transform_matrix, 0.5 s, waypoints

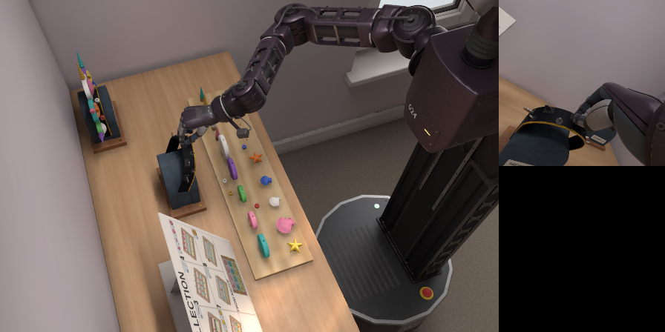R 615 -218 221, 41 -4 -91, 89 -20 41, 0, tips 14 36 104, 15 45 105, 5 38 53, -9 36 47, -18 35 43. Base. Camera 714 504 1215, -19 -51 -84, -94 35 0
matrix: 0.201 0.887 0.415 0.615 0.978 -0.204 -0.039 -0.218 0.050 0.414 -0.909 0.221; gripper: 0.000; thumb: 0.014 0.036 0.104; index: 0.015 0.045 0.105; middle: 0.005 0.038 0.053; ring: -0.009 0.036 0.047; little: -0.018 0.035 0.043
base: 0.000 0.000 0.000

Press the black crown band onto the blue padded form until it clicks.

matrix: 0.206 0.928 0.311 0.624 0.978 -0.204 -0.039 -0.218 0.027 0.312 -0.950 0.225; thumb: 0.017 0.052 0.097; index: 0.018 0.028 0.098; ring: -0.008 0.035 0.048
